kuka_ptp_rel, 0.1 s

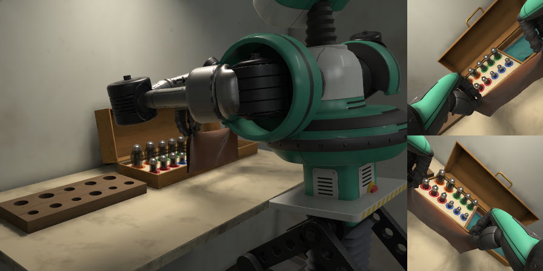R joints -32 112 36 121 76 -45 46, 503 -248 953, 0 3 -100, 98 19 1, 0, tips 15 38 125, 22 50 126, 4 50 125, -13 47 122, -28 49 109. L joints 88 18 -79 107 45 -96 80, 487 -52 957, 1 1 -100, -100 2 -1, 0, tips 17 -39 124, 22 -52 126, 5 -49 124, -13 -47 121, -28 -49 110. Torso joints 226. Base. Camera -363 801 1209, 67 -71 -21, -73 -69 2

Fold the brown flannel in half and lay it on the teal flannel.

R: PTP_REL {A1 -0.02, A2 0.16, A3 0.06, A4 0.04, A5 -0.05, A6 -0.04, A7 0.20}
L: PTP_REL {A1 -0.03, A2 0.18, A3 0.04, A4 0.15, A5 0.01, A6 0.04, A7 -0.01}
SET_base({forward 7.7, left -28.9, turn_left 0.01})
